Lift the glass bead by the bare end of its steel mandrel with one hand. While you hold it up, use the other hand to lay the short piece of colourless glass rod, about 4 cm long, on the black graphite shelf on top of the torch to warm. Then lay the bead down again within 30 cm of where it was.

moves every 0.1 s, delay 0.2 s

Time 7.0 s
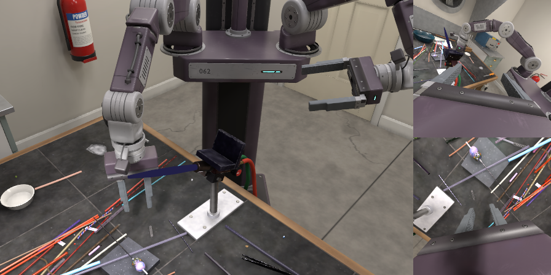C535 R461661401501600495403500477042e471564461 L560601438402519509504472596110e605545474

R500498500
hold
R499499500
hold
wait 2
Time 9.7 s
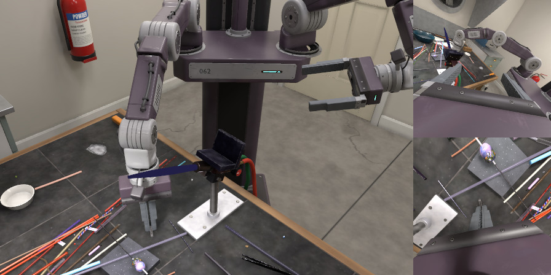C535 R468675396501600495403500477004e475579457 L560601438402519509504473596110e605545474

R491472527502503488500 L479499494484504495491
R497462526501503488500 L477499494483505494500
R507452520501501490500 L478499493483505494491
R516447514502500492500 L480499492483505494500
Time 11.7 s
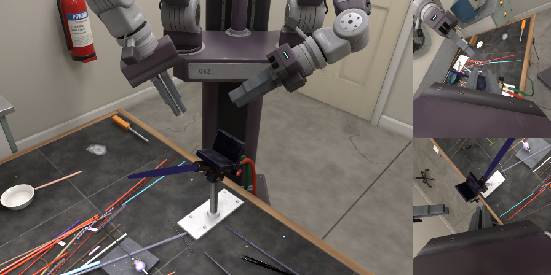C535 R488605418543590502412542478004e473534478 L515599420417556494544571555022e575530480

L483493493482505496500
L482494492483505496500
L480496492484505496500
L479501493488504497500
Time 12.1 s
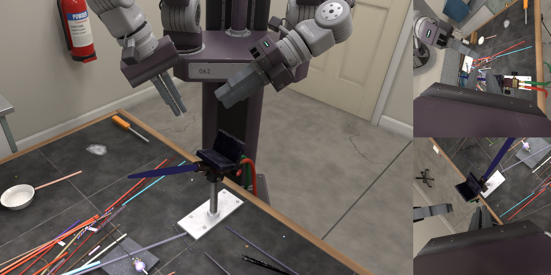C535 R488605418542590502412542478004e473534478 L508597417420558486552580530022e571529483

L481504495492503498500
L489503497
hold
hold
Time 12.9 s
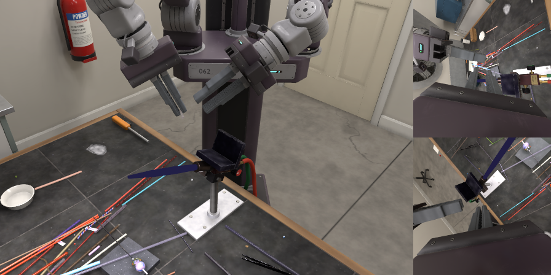C535 R488605418543590502412542478004e473534478 L498597413421558480557581511022e566530482

R502499502
hold
hold
hold
L493505499499500500494
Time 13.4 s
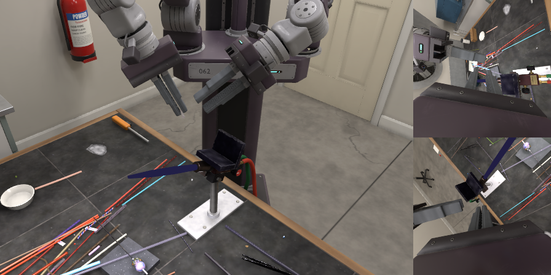C535 R488605418543590502412542478004e473534479 L498597413421558480557581511022e566530482

L486510498
L483512497
L485510497
L488509498
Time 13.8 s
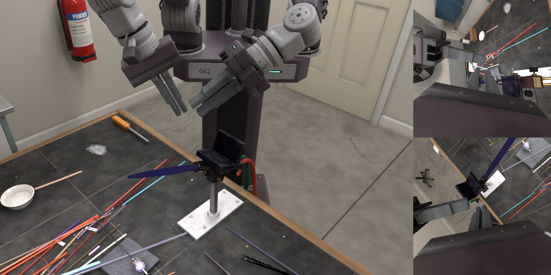C535 R488605418542591502412542478004e473534479 L495600413421558480557581511016e565531481

L490506498
L494503499
hold
hold
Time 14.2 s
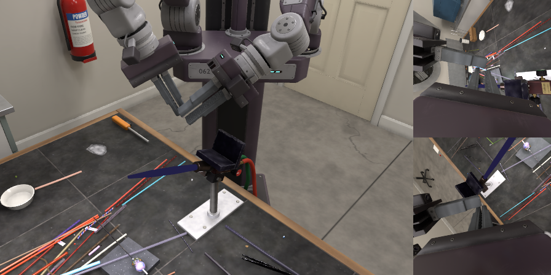C535 R488605418543590502412542478004e473534479 L489604411421558480557581510016e561534478

L502499501500499500484
hold
hold
L500499502
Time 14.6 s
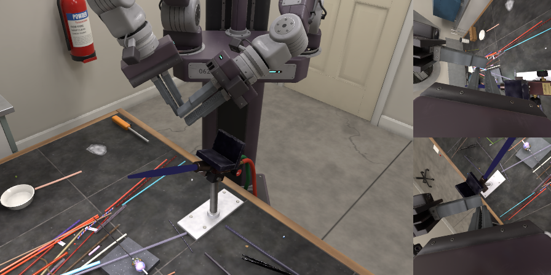C535 R488605418543590502412542478004e473534479 L489604411421558479557581511016e561535478

hold
hold
R501499501500500500514
hold
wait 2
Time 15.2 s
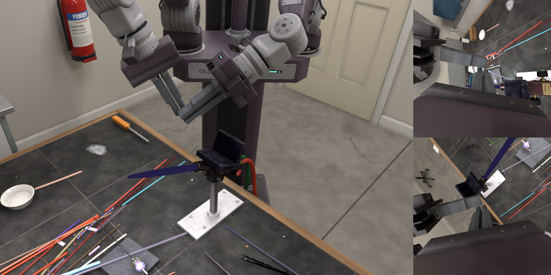C535 R488605418543590502412542478004e473534479 L489604411422558479557581511004e561534479

R497493501
R491482501499500501500
R482487496497498503500 L501499501
R473508489495495506500
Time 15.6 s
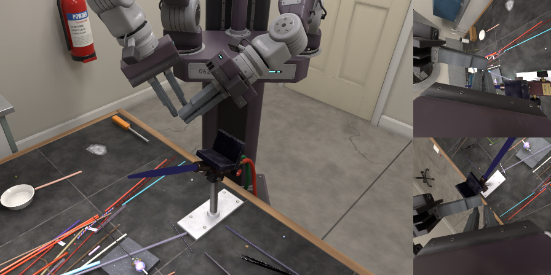C535 R488604418543590502412542478018e473534479 L489604411421558479557581511004e561534479

R468529483493493509503 L503500499501499499500
R468541481491491511500 L507501496503496496500
R469545480491490511500 L512501496505494492500
R468543479491490511500 L516501496506492489500
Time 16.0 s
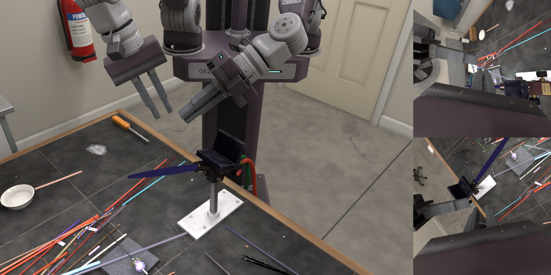C535 R477606414535594499411533470021e470537476 L489604411422559479558581512004e561534479

R467543478490490511503 L519502495507490487500
R469545479491490510500 L520504495507488487500
R470545480491490510500 L520505495507488487500
R468544479490490510500 L520506496507488487500
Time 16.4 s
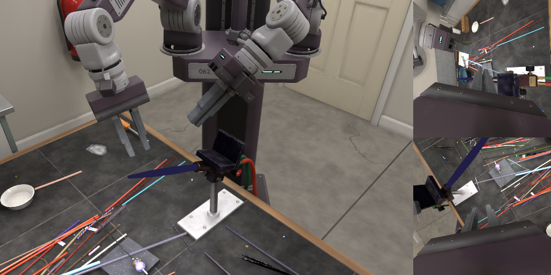C535 R463625405522597491413515453024e467545471 L495605408434571477567570525004e561533480

R468542480490489510500 L520505497508489487500
R468542481491490510500 L520502500508489487500
R476539485493492508500 L521500502508489487500
R487533492495496505500 L522498502507489487500
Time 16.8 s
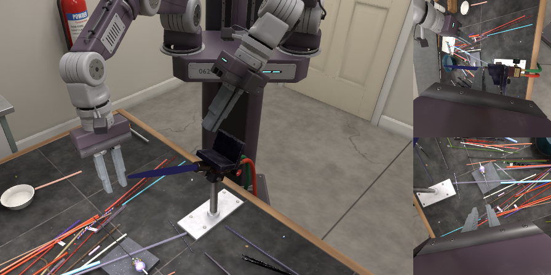C535 R449644397511598482420498440024e462557466 L503608406453584475572553544004e559533480

R495521498 L519501502506490489500
R499509500 L514507501504492492500
R501501501499500501500 L508508500502495495500
hold
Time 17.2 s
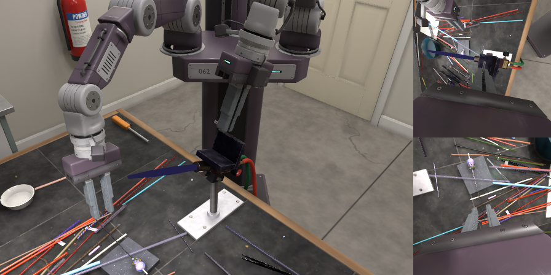C535 R442658392505597477426488434024e460566463 L512608406472594478572535560004e556536479

L501500501
hold
hold
R501510500501500499486
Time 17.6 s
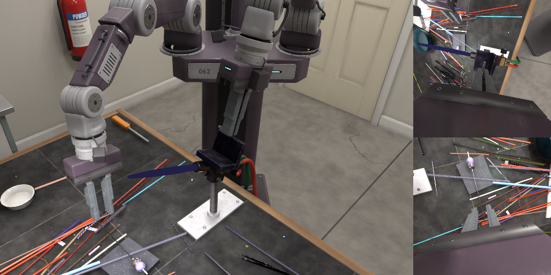C535 R442659392504597476426487434024e460566463 L513610405478595479571531564004e555537478

R502521498501499499500
R502523498501499499500
R502517499
R502512500
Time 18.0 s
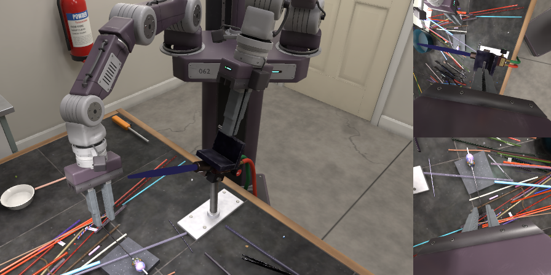C535 R443665392506597477426489434010e459571462 L513610405478595479571531564004e555537478

R502510500
R502509500500500500500
R501508499
R501505500
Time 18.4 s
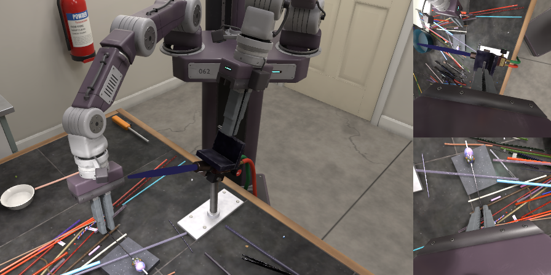C535 R443671391506597478426490433010e459578461 L513610405478595479571531564004e555537478

hold
hold
hold
hold
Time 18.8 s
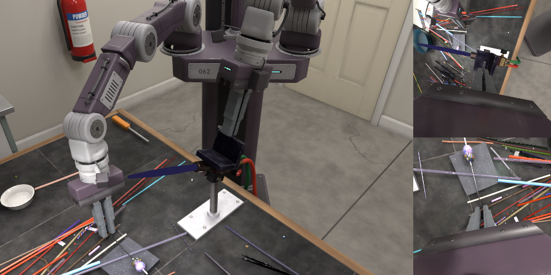C535 R443673391506597478426490433010e459581461 L513610405478595479571531564004e555537478

R500499501500500500490
hold
R501499501
hold
R501497502
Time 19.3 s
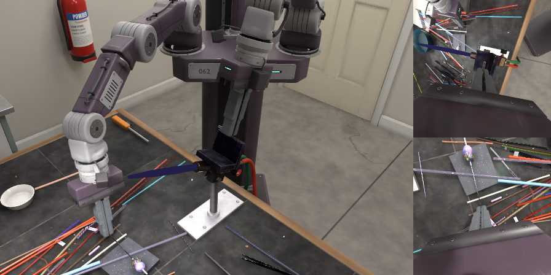C535 R443673391507597478426490433001e459581461 L513610405478595479571531564004e555537478

R501490502
R501481502
R501470502
R501461502
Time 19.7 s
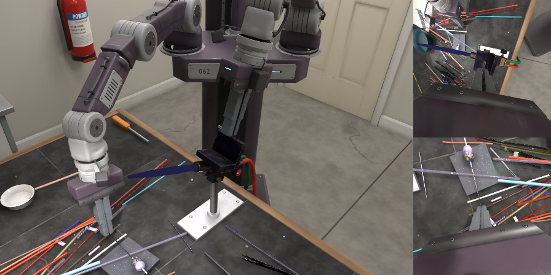C535 R443671391506597478426490433001e459580461 L513610405478595479571531564004e555537478

R501454501
R501453501
R501461501
R501472501
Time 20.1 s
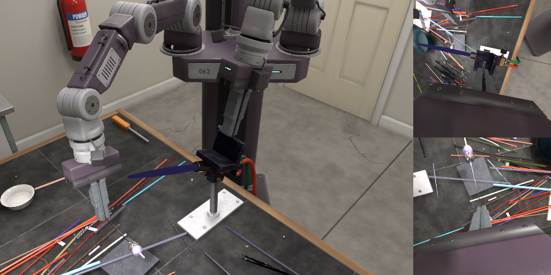C535 R443656391506597478426489434001e460569463 L513610405478595479571531564004e555537478

R501484501
hold
hold
hold
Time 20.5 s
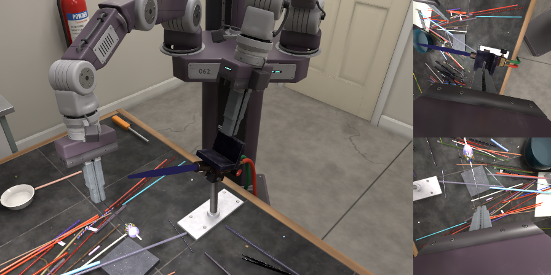C535 R443644391506597478426490433001e460563464 L513610405478595479571531564004e555537478

L499509499
L497519497
L496523496
L497521496
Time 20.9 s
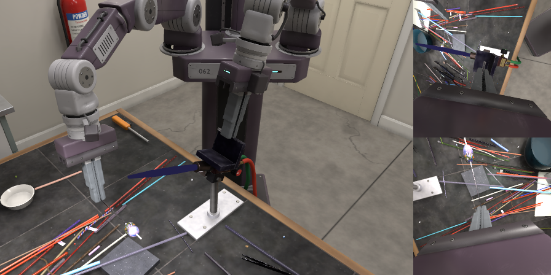C535 R443644391506597478426490433001e460563464 L513612405478595479571531564004e555538477

L498516497
L499511498
L499509499
L499509499500500500510
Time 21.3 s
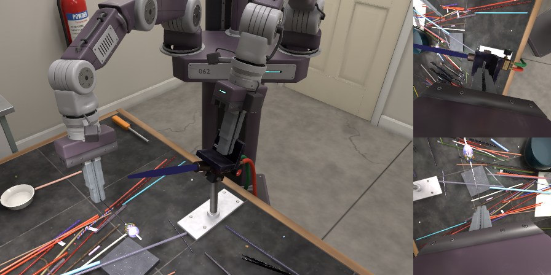C535 R443644390506597478426490433001e460563464 L511622403478595479571531564004e553543474

L499505500500500500509
hold
hold
hold
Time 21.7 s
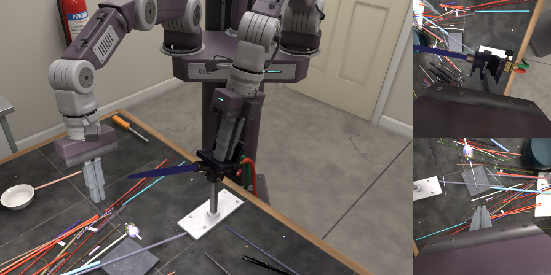C535 R443644391506597478426490433001e460563464 L510625402478595479571531564014e552545473

L503495502
L503491503
L504488504
L505485505
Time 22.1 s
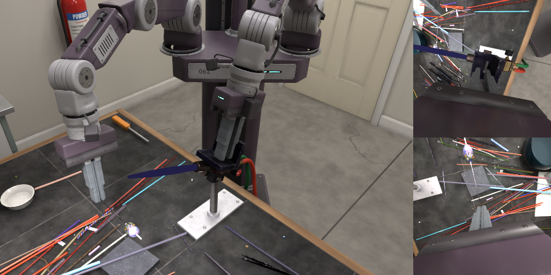C535 R443644391506597478426490433001e460563464 L511624402478595479571531564013e552544473

L507477507
L509468510500500500520
L514463517
L518462525500500500538
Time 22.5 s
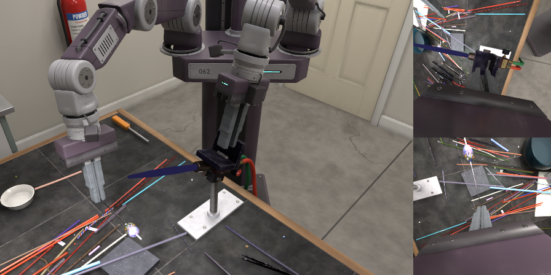C535 R443644391506597478426490433001e460563464 L513616404478595479571531564013e554540476

L519464530
L519467530501500500509
L516474525
L512482517
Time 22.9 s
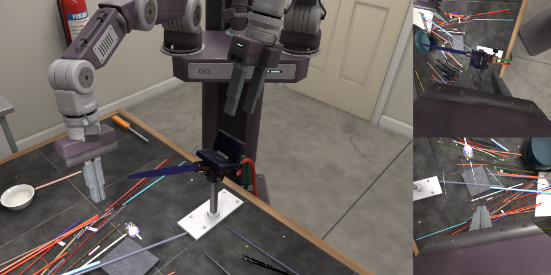C535 R443644391506597478426490433001e460563464 L519602413477595478571532563051e560529486

L506491509
L502497504
L501499502
hold
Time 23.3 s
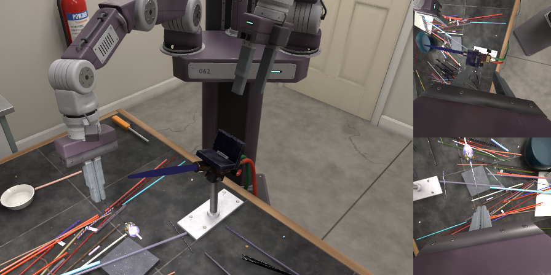C535 R443644391506597478426490433001e460563464 L524594420477595479571531564060e564523493

hold
hold
R501510502
R501523501
R501536501
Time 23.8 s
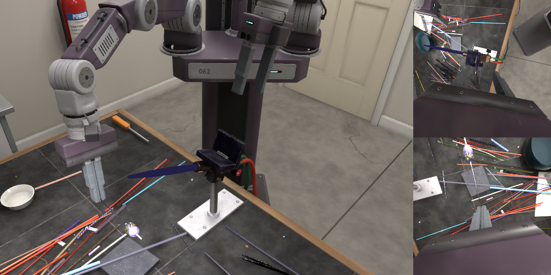C535 R443644391506597478426490433001e460563464 L524594420477595479571531564060e564523493

R501542501
R500540502
R500534502499500500500
R501524501
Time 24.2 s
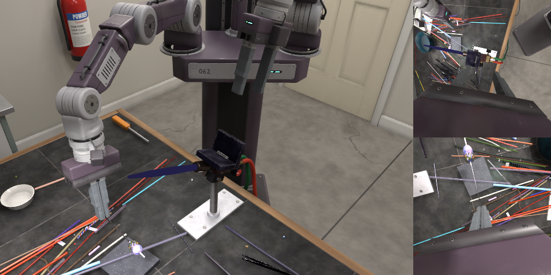C535 R443661391507597479426490433001e460571462 L524594420477595479571531564060e564523493

R501516500
R501511500
R501509501
R501504500
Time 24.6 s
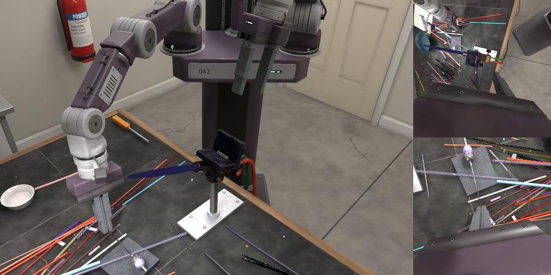C535 R443671391507597478426490433001e459579461 L524594420477595479571531564060e564523493

hold
hold
R501499501500500500510
hold
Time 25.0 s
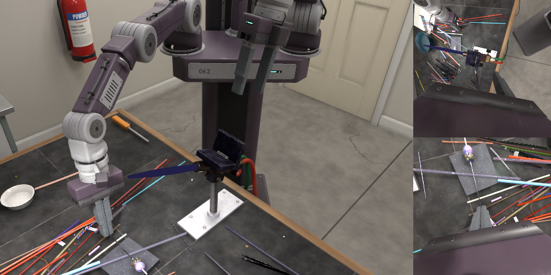C535 R443673391507597478426490433001e459581461 L524594420477595479571531564060e564523493

hold
hold
R501497501
R501491502 L501499501
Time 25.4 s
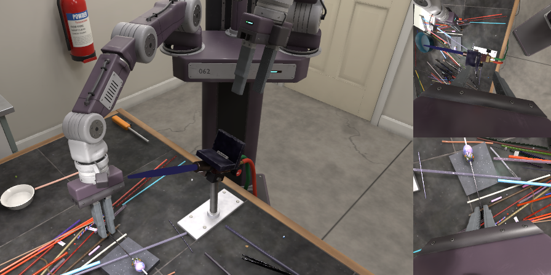C535 R443673391507597478426490433011e459582461 L524594420477595479571531564060e564523493

R501483503500500500522
R500475504
R500467504500500500526
R500458506
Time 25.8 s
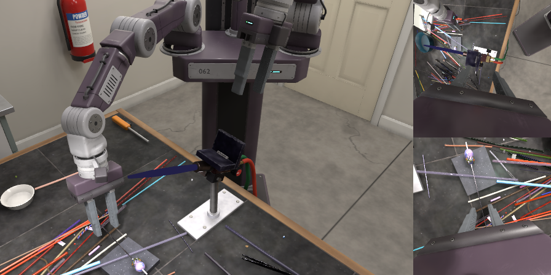C535 R443670391507597478426490433033e459578461 L523594420477595479571531564060e564523493

R500453507500500500510
R499459507
R500469506
R501483504
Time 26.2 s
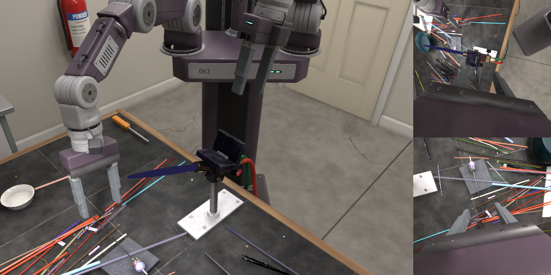C535 R442653392507597477426489434069e459564464 L523594420477595479571531564060e564523493

hold
hold
hold
hold
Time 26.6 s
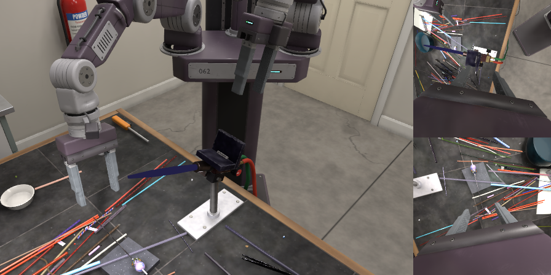C535 R442645394507597478426490434069e460559466 L524594420477595479571531564060e564523493

hold
hold
hold
hold
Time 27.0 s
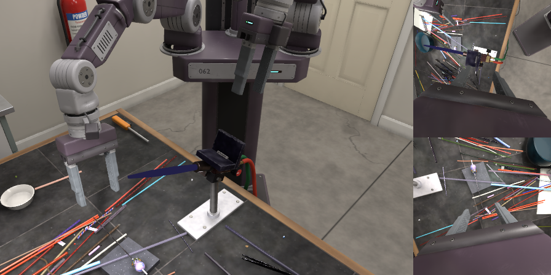C535 R442645394507597478426490434069e460559466 L524594420477595479571531564060e564523493

hold
hold
hold
hold
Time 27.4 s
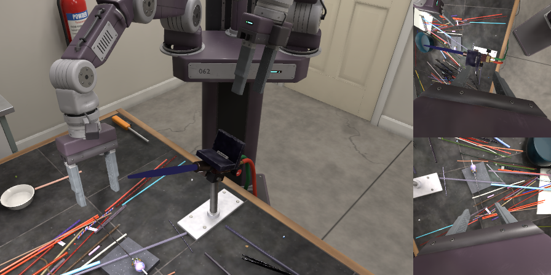C535 R442645394507597478426490434069e460559466 L524594420477595479571531564060e564523493

done
